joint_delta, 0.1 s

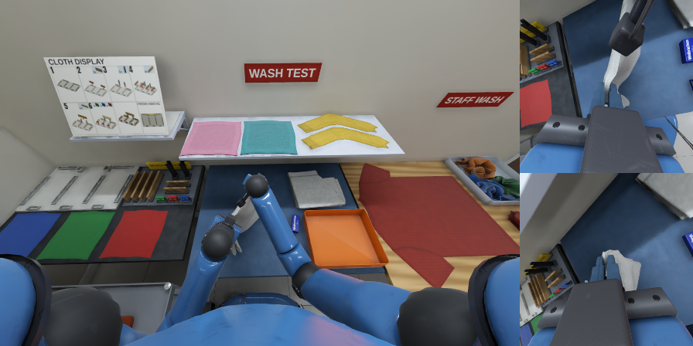R joints -33 16 108 -17 -89 56, 570 20 1061, 62 4 -78, -37 -87 -34, 7. L joints -32 -17 144 -22 -94 -5, 394 117 1062, 62 5 -78, -36 -87 -34, 10. Torso joints 766. Base. Head 0 50. Camera 108 0 1688, 64 0 -77, 0 -100 0

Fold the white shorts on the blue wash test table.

R513469539495521558499 L503493499488532434496 B500500500
